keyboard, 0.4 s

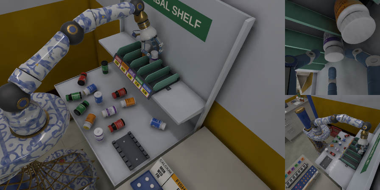R 105 664 882, 44 88 -19, 80 -29 52, 50, tips 0 -38 147, 32 18 147, -21 12 146. Base. Camera 1728, 4 76 65, 100 -5 0

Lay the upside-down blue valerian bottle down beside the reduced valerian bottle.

> a54 r16 s21 i1 q1 z15 thumb 0 -4 0 index 4 2 0 middle -3 2 0
